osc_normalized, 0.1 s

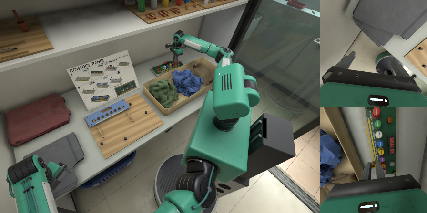R 483 -705 958, -1 0 -100, 84 -54 -1, 15. L 584 442 1021, 1 0 -100, 0 -100 0, 110. Base. Camera 180 417 1752, 20 -59 -78, -91 -40 6

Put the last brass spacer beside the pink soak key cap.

[-0.063, -0.130, -0.021, 0.000, 0.000, 0.000, 1.00, 0.000, 0.000, 0.000, 0.000, 0.000, 0.000, -1.00, 0.000, 0.000, 0.000]
